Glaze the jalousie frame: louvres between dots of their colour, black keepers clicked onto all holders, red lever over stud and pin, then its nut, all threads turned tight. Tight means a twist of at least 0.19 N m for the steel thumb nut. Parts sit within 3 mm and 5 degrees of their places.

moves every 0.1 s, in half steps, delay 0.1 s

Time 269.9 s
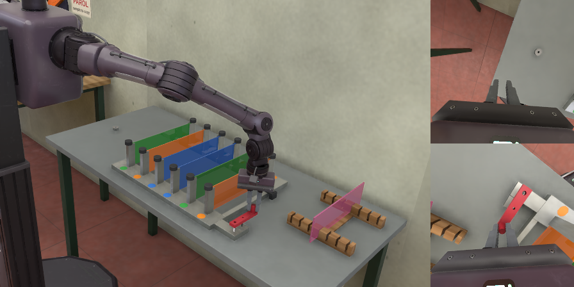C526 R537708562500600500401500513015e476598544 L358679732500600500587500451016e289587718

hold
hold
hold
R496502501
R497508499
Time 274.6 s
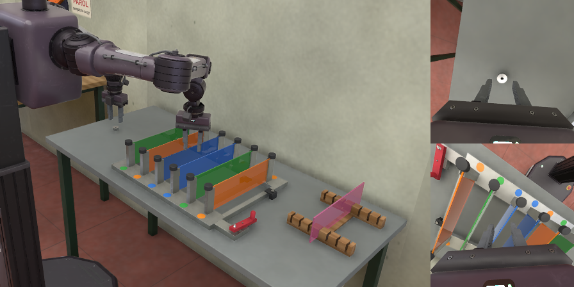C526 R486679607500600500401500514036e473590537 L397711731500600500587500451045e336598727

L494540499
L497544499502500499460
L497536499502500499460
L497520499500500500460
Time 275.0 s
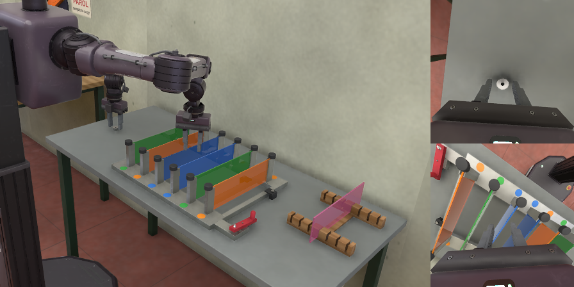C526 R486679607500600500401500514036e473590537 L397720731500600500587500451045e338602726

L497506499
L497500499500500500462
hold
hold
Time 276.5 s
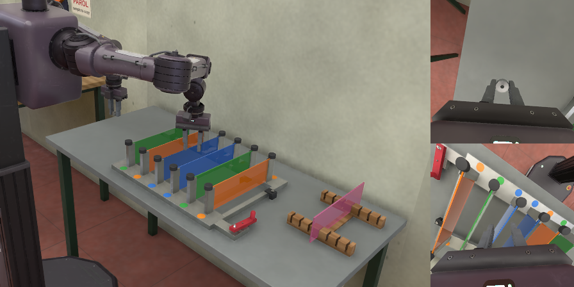C526 R486679607500600500401500514036e473590537 L397701731500600500587500451026e333594728

L497416499
L497432499
L497452499
L499472498
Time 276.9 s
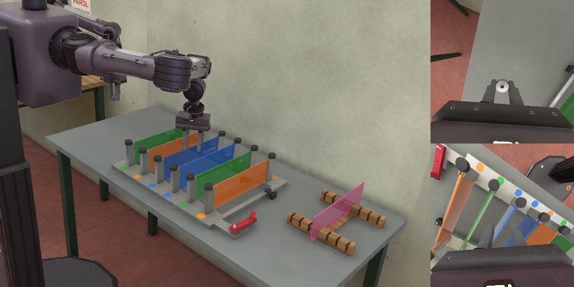C526 R486679607500600500401500514036e473590537 L397684731500600500587500451026e329586728

L499486498
hold
hold
hold
B500498500
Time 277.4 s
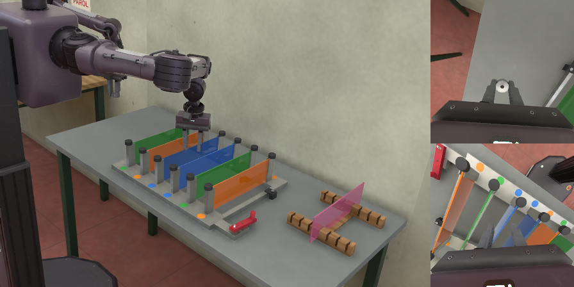C526 R486679607500600500401500514036e473590537 L397681731500600500587500451026e328584727

B500494500
B499489500
L501498497 B498483500
B498477500
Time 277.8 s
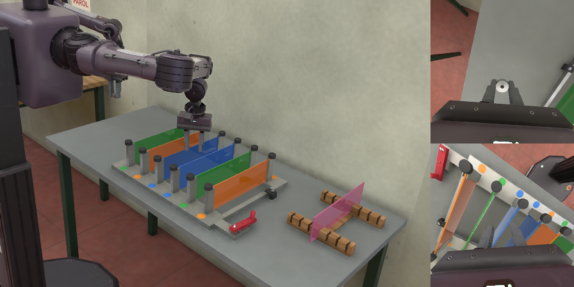C526 R488679605500600500401500514036e474590536 L399682729500600500587500451026e330584726

B498472500
B498467500
B497463500
B497458500
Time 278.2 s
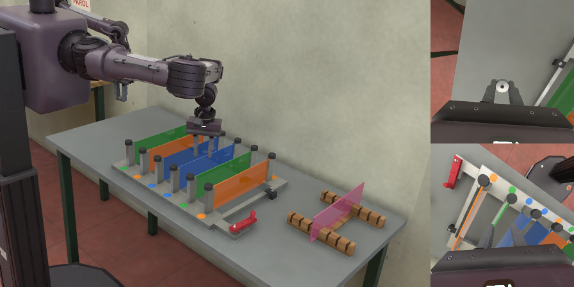C526 R497679595500600500401500514036e482590527 L407682719500600500587500451026e338584717

B497454500
B497450501
B496447501
B495443500
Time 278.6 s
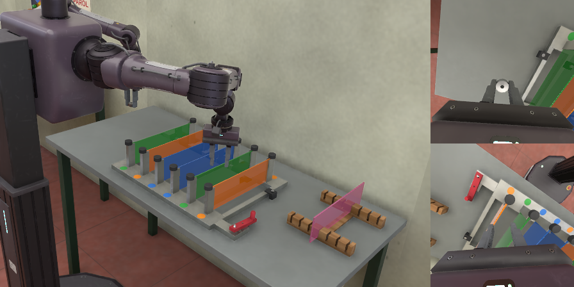C526 R511679579500600500401500513036e496590512 L421682703500600500587500452026e351584702

B495441500
B496439500
B496437500
B495436500
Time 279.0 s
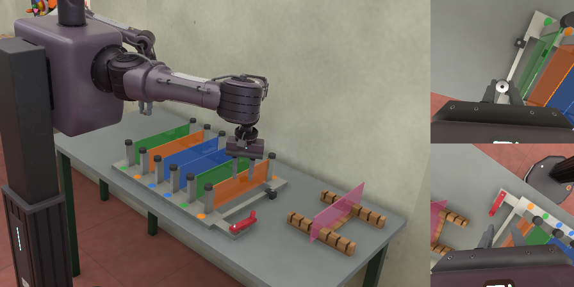C526 R529679559500600500401500513036e513590492 L439681683500600500587500451026e368584682

B495436501
B495436500
B495436500
B495437500
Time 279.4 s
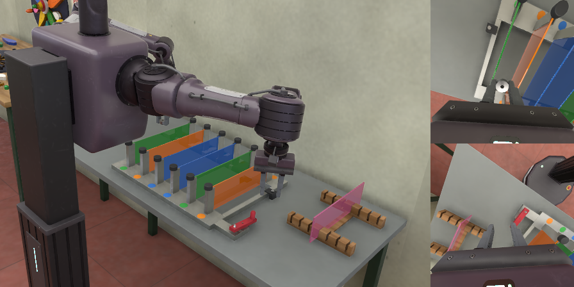C526 R548679537500600500401500513036e532590471 L458682661500600500587500452026e387584660

B496439501
B496440500
B496443500
B496446500
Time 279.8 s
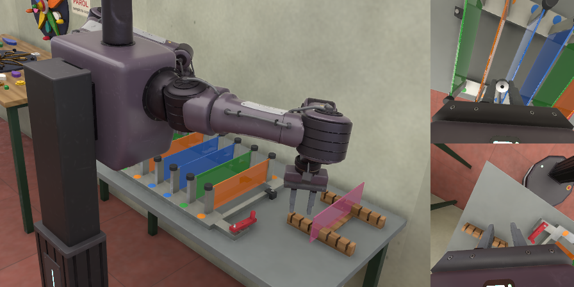C526 R566679517500600500401500513036e551590450 L476682641500600500588500452026e406584640

B496449501
B496453501
B497457500
B497461500
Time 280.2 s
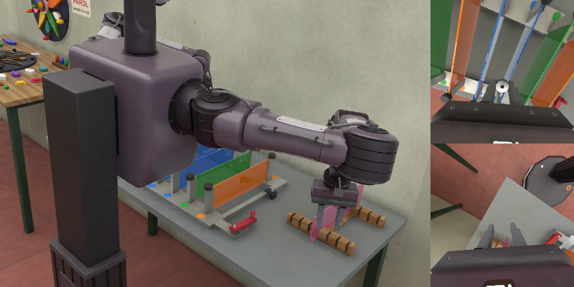C526 R581679501500600500401500513036e566590433 L491681624500600500588500452026e420584623

B498466500
B498472500
B498477500
B498482500
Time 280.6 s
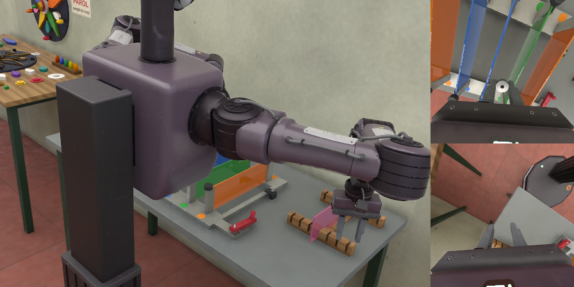C526 R591680490500600500401500513036e576590422 L501681614500600500588500452026e431584611

B499487500
B500493500
hold
hold
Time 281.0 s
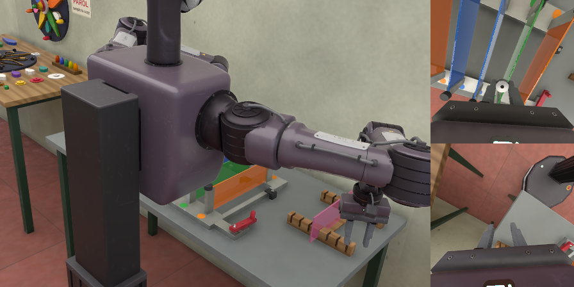C526 R594679486500600500401500513036e580590417 L504681610500600500588500452026e435584607

hold
hold
hold
hold
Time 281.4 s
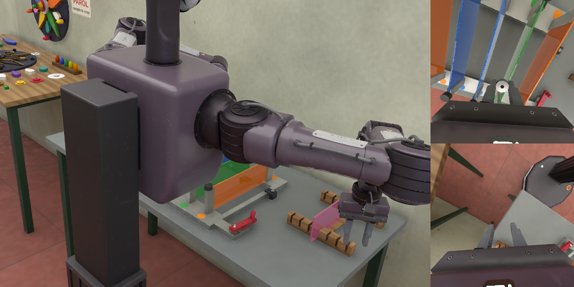C526 R593679487500600500401500513036e580590417 L503682611500600500588500452026e435584607

hold
hold
hold
L503500483500484500500
L509502463500466500500
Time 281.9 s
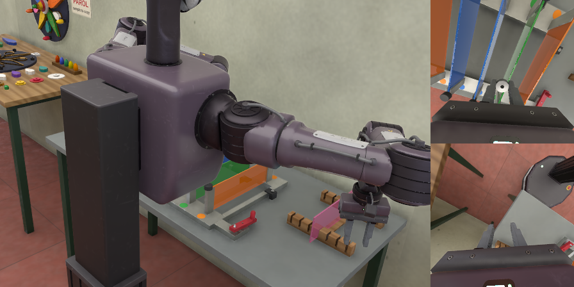C526 R594679487500600500401500513036e580590417 L503682610500600500588500452026e435584607

L515504442500448500500
L519504427500434500500
L522506421500428500500
L522506421500426500500e541512497
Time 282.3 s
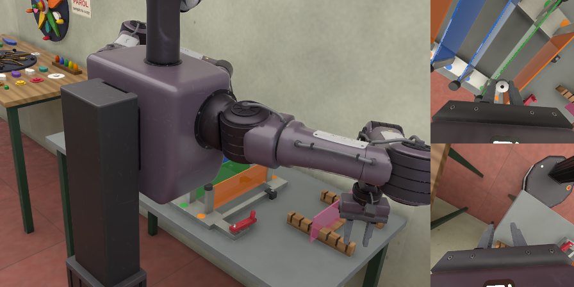C526 R594679487500600500401500513036e580590417 L507682599500600500599500487026e438587607

L522506421500424500500e547494495
L520508422500424500500e554500491
L520512425500426500500
Re502498503 L521518426499424498500e552518487
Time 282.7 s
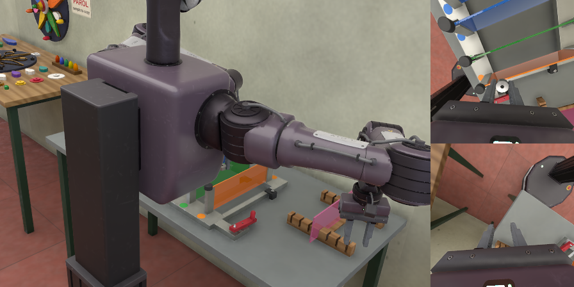C526 R594679487500600500401500513036e580590417 L512684581500600500590500543026e448588606

L518526429499424498500e555514485
L517530431500426500500e557522481
L518538436500426500500
L517546439500424500500
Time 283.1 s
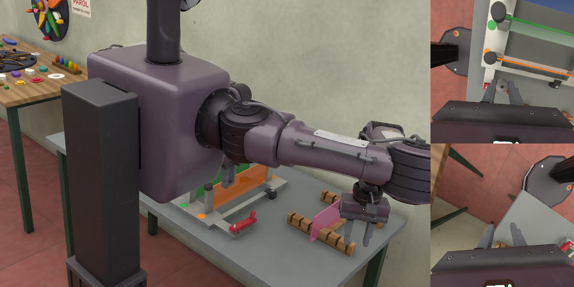C526 R594679487500600500401500513036e580589418 L517690565500600500553500585026e460592602

L516550441499426498500
L513552443499432498500
L510550453499444498500
L507544464500456500500
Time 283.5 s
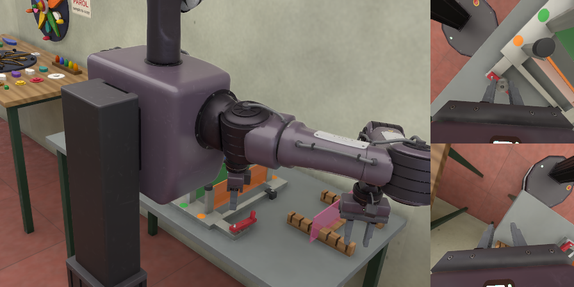C526 R594679487500600500401500513036e580590417 L521701552500600500501500600026e469605597

L505532478500470500500
L503518486499482498500e511510491
L500508493499492498500e508502494
L497500499500498500500
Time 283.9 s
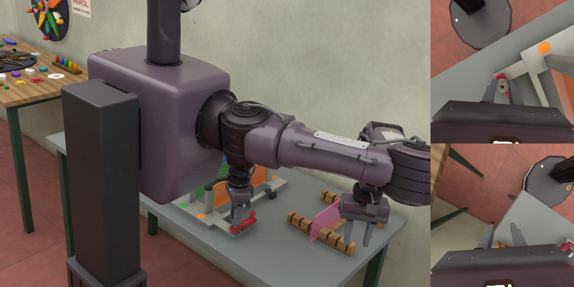C526 R594679487500600500401500513036e580590418 L523709546500600500476500597026e473611593

hold
hold
hold
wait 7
L497504499
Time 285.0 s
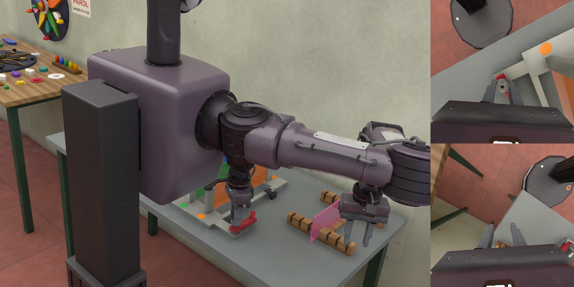C526 R594679487500600500401500513036e580590417 L523709546500600500475500597026e473611593

L497510499
L497514499
L497512499
L497506499
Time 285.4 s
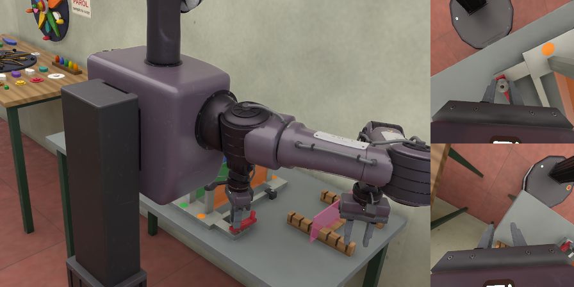C526 R594679487500600500401500513036e580590417 L523712546500600500475500597026e473612592

hold
hold
L497504499
L497508499
hold
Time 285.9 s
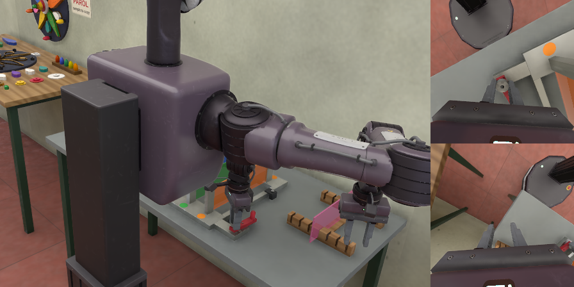C526 R594679487500600500401500513036e580590417 L523713546500600500475500597026e473613592

hold
L496502501500544500500
L497502499500588500500
L497500499500602500500e521468496
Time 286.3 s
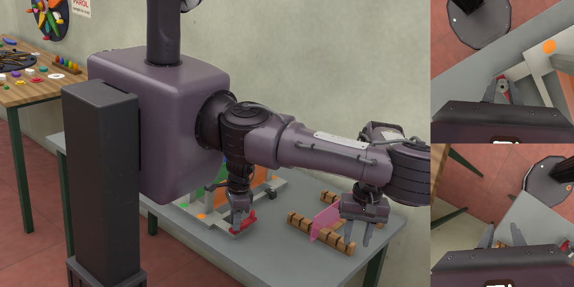C526 R594679487500600500401500513036e580590417 L523713546500600500488500599026e474613592

L497500499500604500500
L496500501500606500500
L496500501500604500500e522468490
L496500501500604500500
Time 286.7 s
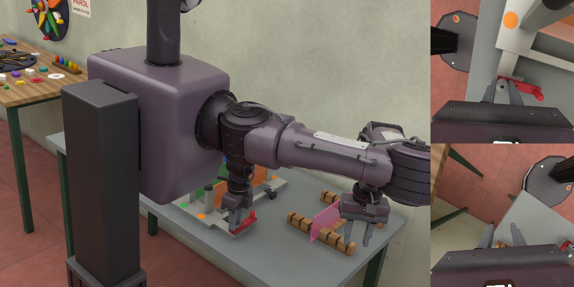C526 R594679487500600500401500513036e580590418 L523713546500600500562500578026e477606591

L497500499500604500500e524466486
L497500499500604500500
L497500499500602500500e512486492
L497500499500602500500
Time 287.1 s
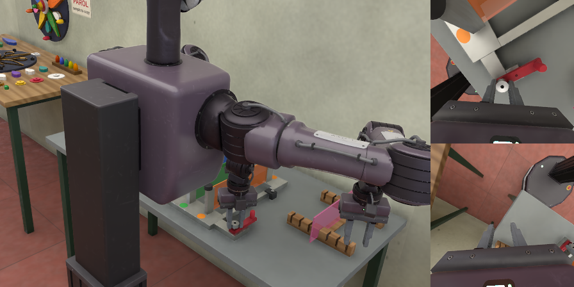C526 R594679487500600500401500513036e581589418 L523713546500600500599500511026e482598589

L497500499500604500500e503496498
L497500499500604500500e498504501
L497500499500604500500e500502500
L497500499500604500500e500502500
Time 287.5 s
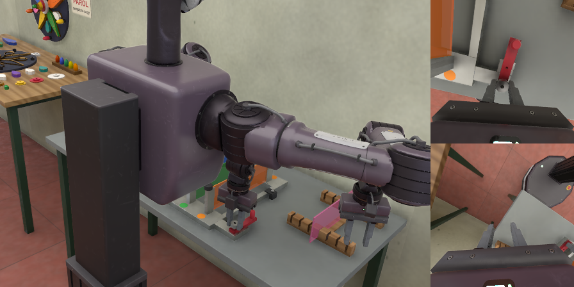C526 R594679487500600500401500513036e580590418 L523713546500600500578500437026e483597588

L497500499500604500500e500502500
L497500499500604500500e503496498
L497500499500604500500e503496498
L497500499500602500500e500502500
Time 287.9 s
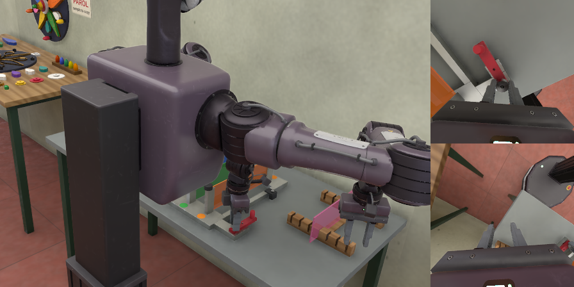C526 R594679487500600500401500513036e580590418 L523713546500600500509500400026e483597588

L497500499500604500500e500502500
L497500499500604500500e500502500
L497500499500604500500e502498499
L497500499500604500500e502498499
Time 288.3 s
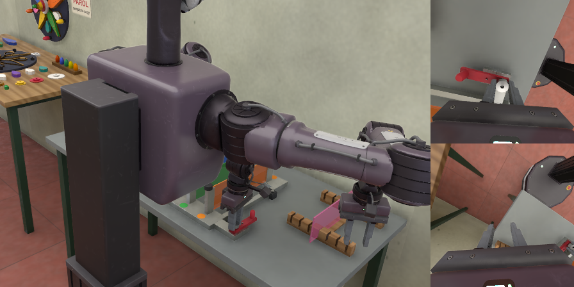C526 R594679487500600500401500513036e580590418 L523713546500600500436500423026e483597588

L497500499500604500500e500502500
L497500499500604500500
L497500499500596500500e514484488
L497500499500560500500
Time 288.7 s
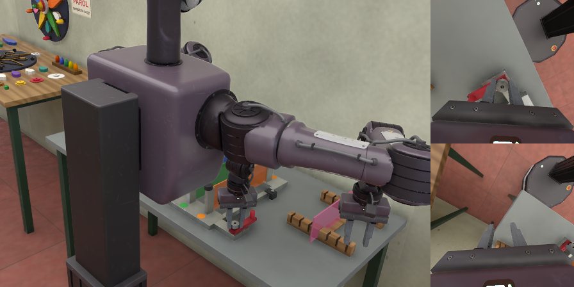C526 R594679487500600500401500513036e580590418 L523713546500600500400500492026e484595588

hold
hold
hold
L497500499500500500512
hold
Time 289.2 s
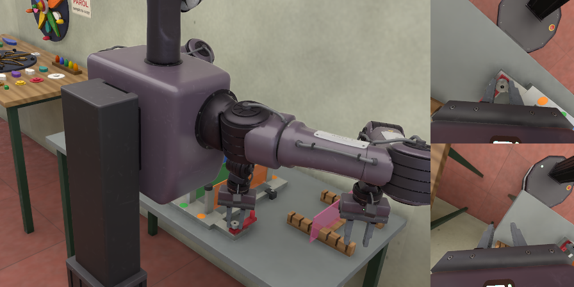C526 R594679487500600500401500513036e581589418 L523713546500600500402500519026e485594587

hold
hold
hold
hold
hold
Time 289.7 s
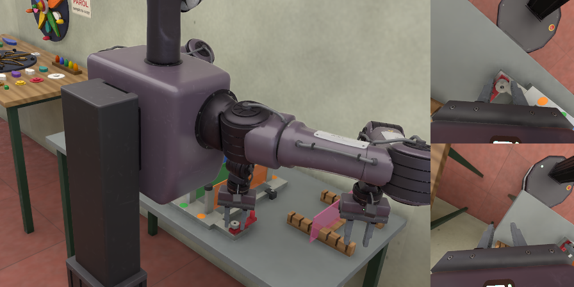C526 R594679487500600500401500513036e580589418 L523714546500600500402500519038e485594587

hold
L497498499500476500500
L497498499500434500500
L497500502500404500500
L498500501500396500500
